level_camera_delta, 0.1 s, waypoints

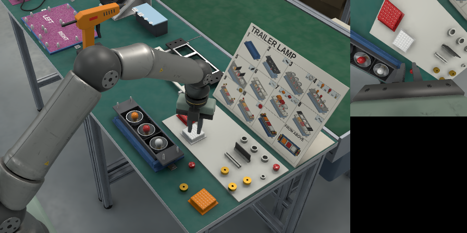R 69 986 941, 0 100 0, 97 0 -24, 18. Base. Camera 1089, 1 70 71, 100 -1 0

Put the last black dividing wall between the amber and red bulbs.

R590500490500444500500 B500500500
